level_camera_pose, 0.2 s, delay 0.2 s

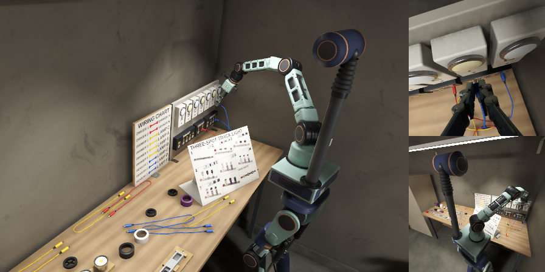R 168 778 1890, -38 90 21, 50 0 87, 10. Base. Camera 1036, 5 48 88, 99 -10 0
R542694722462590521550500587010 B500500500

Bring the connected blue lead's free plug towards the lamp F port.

R541694723464591521550500586000
